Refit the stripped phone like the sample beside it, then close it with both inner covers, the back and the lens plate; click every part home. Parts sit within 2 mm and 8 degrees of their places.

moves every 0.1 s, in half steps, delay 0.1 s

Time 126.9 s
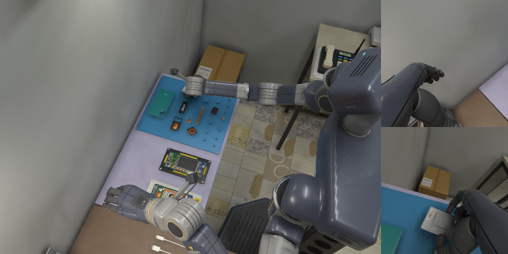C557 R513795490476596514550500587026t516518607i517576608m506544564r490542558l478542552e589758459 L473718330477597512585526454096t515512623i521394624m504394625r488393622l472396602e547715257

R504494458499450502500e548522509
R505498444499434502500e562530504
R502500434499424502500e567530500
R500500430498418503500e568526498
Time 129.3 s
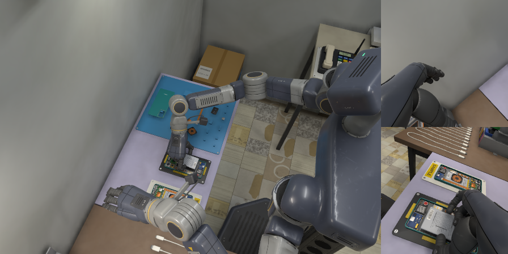C557 R511797404534594495466507406027t516518607i517576608m506544564r490542558l478542552e572743457 L473718330477597512585526454096t515512623i521394624m504394625r488393622l472396602e547715257

R503508502
hold
R503500500
hold
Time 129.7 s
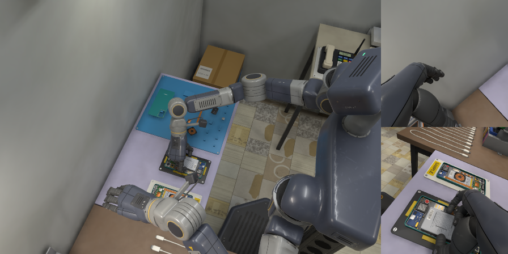C557 R511799403534594496468507406027t516518607i517576608m506544564r490542558l478542552e572744456 L473718330477597512585526454096t515512623i521394624m504394625r488393622l472396602e547715257

hold
R502504501
R502508504
R503506502
Rt500503500i500496499
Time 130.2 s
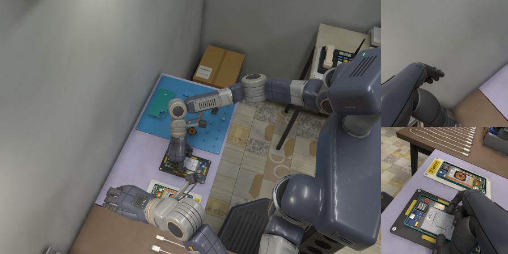C557 R511800403534594496468507406027t516518607i517576608m506544564r490542558l478542552e572744455 L473718330477597512585526454096t515512623i521394624m504394625r488393622l472396602e547715257

Rt500501500i500499500
Rt500499500i500501500
Rt499498500i500502500
Rt499496502i499504501
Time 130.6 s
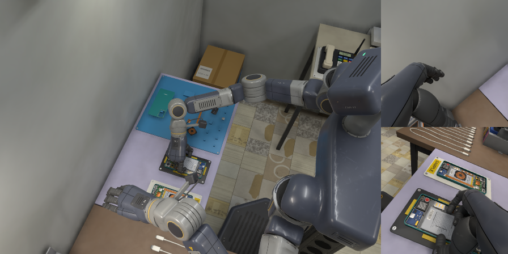C557 R511800404534594496468507406027t516518607i517576608m506544564r490542558l478542552e572744455 L473718330477597512585526454096t515512623i521394624m504394625r488393622l472396602e547715257

Ri500503501
Ri500502501
Rt500497502
hold
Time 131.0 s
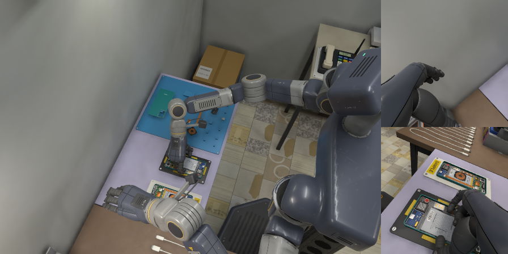C557 R511800403534594496468507406031t516516608i516579609m506544564r490542558l478542552e572744455 L473718330477597512585526454096t515512623i521394624m504394625r488393622l472396602e547715257

Rt500497502
R503502502
R503496502t499496501
R505486504500502500500
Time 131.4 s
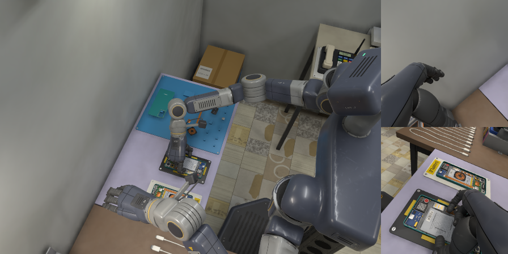C557 R511800403534594496468507406031t516515609i516579609m506544564r490542558l478542552e571744455 L473718330477597512585526454096t515512623i521394624m504394625r488393622l472396602e547715257

R506474502500510500500
R508468499502522501500t500498504i499505507m500499505r500500503l501498503
R511466498502538501500t500495511i499508516m500499507r500500504l500499503
R516468499502552501500t501493514m500499507r500499503l501497504e548514543
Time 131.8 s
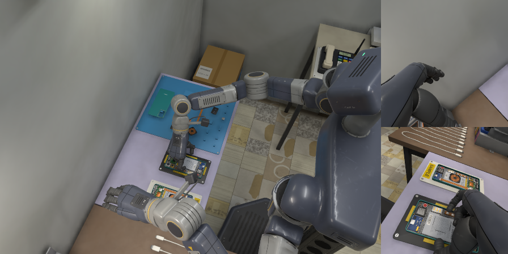C557 R512795403533594493456508410037t515511612i516583614m506544567r490542559l478541554e574744459 L473718330477597512585526454096t515512623i521394624m504394625r488393622l472396602e547715257

R518480499504564501500t502494509i500504507m500500505r500500502l501498503
R522494497506574499500t502497504i500502502r500500502l501499503
R521498496504578498500t501499501r500500502l500500503
R521498496502576497500r500500502l500500502
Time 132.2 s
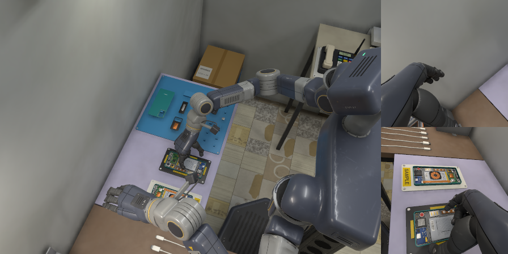C557 R515791402526595481418511444047t517504624i515590625m506543574r490541563l479539558e587749467 L473718330477597512585526454096t515512623i521394624m504394625r488393622l472396602e547715257

R522498494504576495500t498499500r500500502l500500501
R522498494505576496500
R520500497502572497500r500499501e516526482
R517500498502564497500t499500500
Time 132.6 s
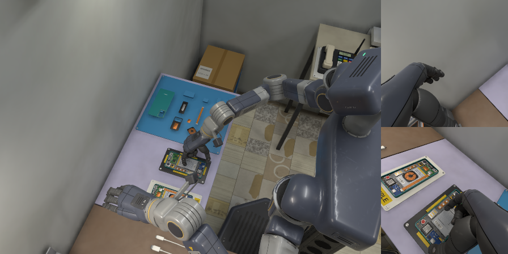C557 R519791401514595472401514498048t516503624i515590626m506543574r490541565l478539559e596756467 L473718330477597512585526454096t515512623i521394624m504394625r488393622l472396602e547715257

R513500500502548497500r500499501
R510500497501532498500
R506500499501516498500
hold
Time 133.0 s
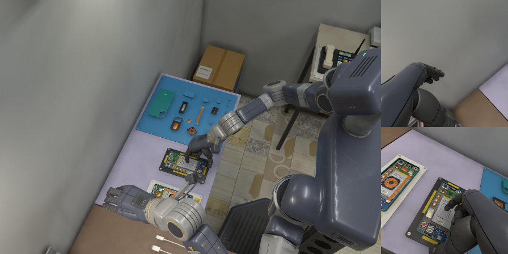C557 R521791400506595469406515530048t515503624i515590626m506543574r490540566l478539559e597760462 L473718330477597512585526454096t515512623i521394624m504394625r488393622l472396602e547715257

hold
R503498502500500500500
hold
R502504501
R503514500
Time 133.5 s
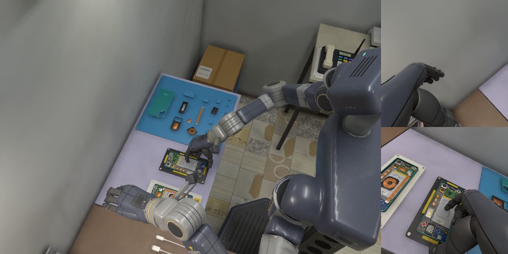C557 R521791400506595469406515530048t515503624i515590626m506543574r490540566l478539559e597761462 L473718330477597512585526454096t515512623i521394624m504394625r488393622l472396602e547715257

R503516500
R502514501
R504516501
R507520500
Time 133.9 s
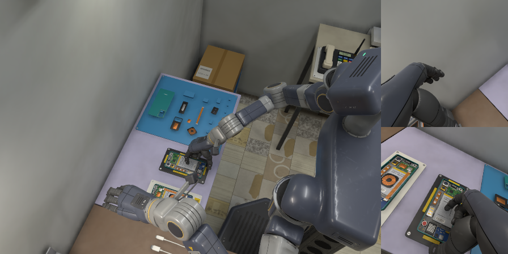C557 R521794400506595469406515530048t515503624i515590626m506543574r490540566l478539559e598762461 L473718330477597512585526454096t515512623i521394624m504394625r488393622l472396602e547715257

R508526499
R510532500e508504499
R508534499i499500500
hold
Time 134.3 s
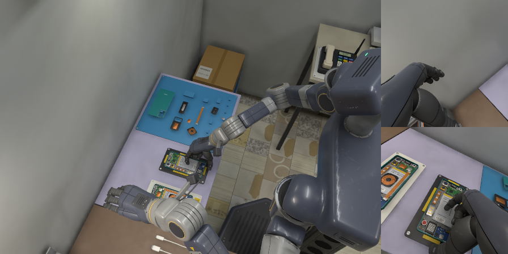C557 R521795400501595470405511530048t515503624i516590625m506543574r490540566l478539559e600763461 L473718330477597512585526454096t515512623i521394624m504394625r488393622l472396602e547715257

R508532499
hold
Ri498500500
R506522499
R503504500
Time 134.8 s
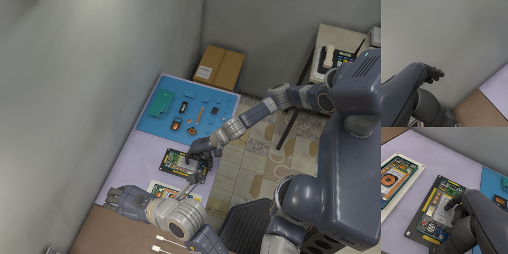C557 R521796400500595470405509531048t515503624i516590625m506543574r490540566l478539559e601763461 L473718330477597512585526454096t515512623i521394624m504394625r488393622l472396602e547715257

R500492500i498500500
R499488502
R503488502
R506492499i501500500
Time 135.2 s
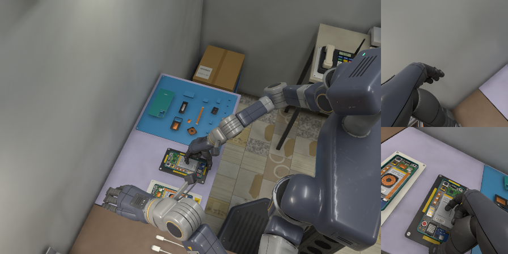C557 R520794400505595470406515530048t515503624i514590625m506543574r490540566l478539559e598762461 L472718330478597512585526454096t515512623i521394624m504394625r488393622l472396602e547715257

hold
hold
hold
R516496499
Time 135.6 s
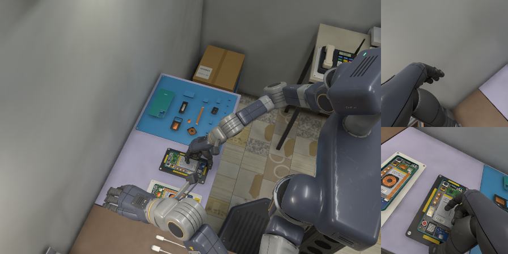C557 R521793400506595469406515530048t515503624i515590625m506543574r490540566l478539559e598761461 L473718330477597512585526454096t515512623i521394624m504394625r488393622l472396602e547715257

R532492497
R548494493e526510505
R558498493e534512505
R550502493e534512501
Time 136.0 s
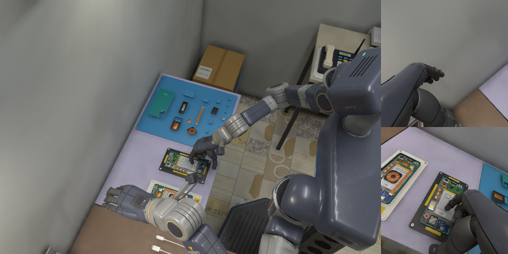C557 R527792399506595469406515530048t515503624i515590625m506543574r490540566l478539559e601763462 L473718330477597512585526454096t515512623i521394624m504394625r488393622l472396602e547715257

R536508495e527510497
R521512498
R507516500
R504518501
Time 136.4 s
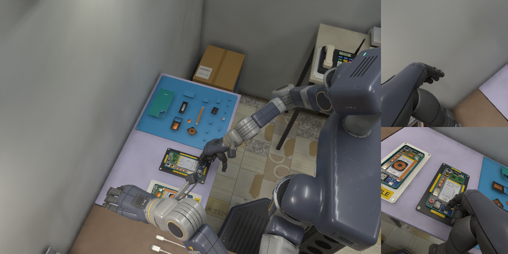C557 R535794398505595469406515530048t515503624i515590625m506543574r490540566l478539559e608765462 L473718330477597512585526454096t515512623i521394624m504394625r488393622l472396602e547715257

R507518500
R508524499
R507528500
R506528499
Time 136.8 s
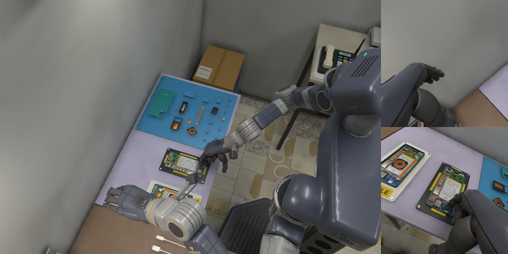C557 R535796398503595470406513530048t515503624i516591625m506543574r490540566l478539559e610766461 L473718330477597512585526454096t515512623i521394624m504394625r488393622l472396602e547715257

Ri499500501
hold
hold
R503506500i498500501
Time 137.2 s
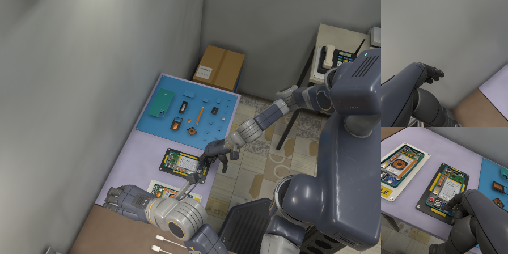C557 R535796398501595470405511531048t515503624i516590625m506543574r490540566l478539559e611766461 L473718330477597512585526454096t515512623i521394624m504394625r488393622l472396602e547715257

R500490497i498501501
R494484488
R494482478
R495490474i501499499e464494491
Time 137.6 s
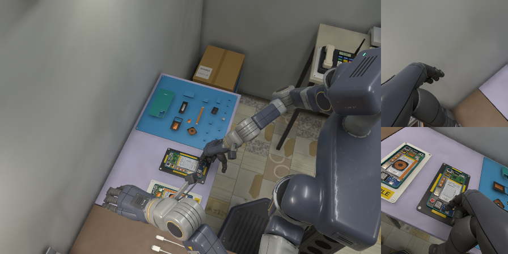C557 R534794397505595470406515530048t515503624i514591626m506543574r490540566l478539559e607766460 L472718330477597512585526454096t515512623i521394624m504394625r488393622l472396602e547715257

R493500475e472494491
R496508485
R501510496
R503512500
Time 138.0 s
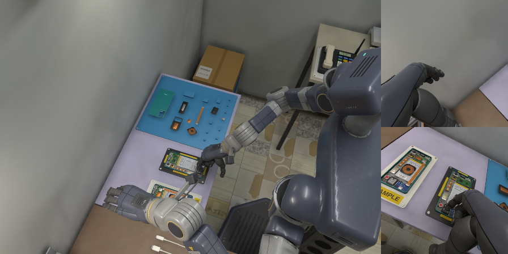C557 R533794392506595470406516530048t515503624i515590625m506543574r490540566l478539559e602765458 L473718330477597512585526454096t515512623i521394624m504394625r488393622l472396602e547715257

R506516499i500501500
R507520500
R507520500
R506520499
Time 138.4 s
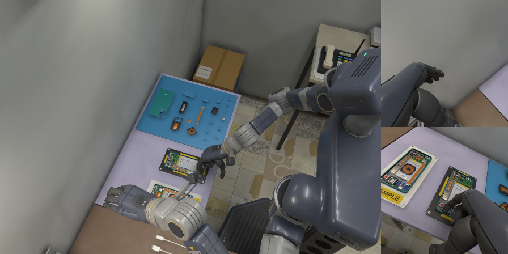C557 R533795392504595469406514530048t515503624i515589625m506543574r490540566l478539559e604766458 L473718330477597512585526454096t515512623i521394624m504394625r488393622l472396602e547715257

R506520499i499502501
hold
Ri499503501
R506518499
